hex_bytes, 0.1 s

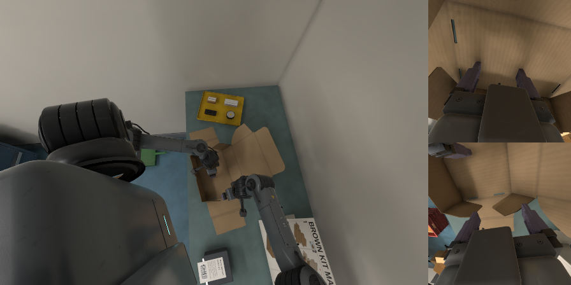R 95 875 69, -10 99 -2, 95 10 29, 94. L -20 964 213, 0 100 0, 29 0 -96, 80. Base. Head 66 69. Camera 1779, 0 93 36, 100 0 0

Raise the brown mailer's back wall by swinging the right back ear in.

806779828800800800000800800800800800800256800800800800800
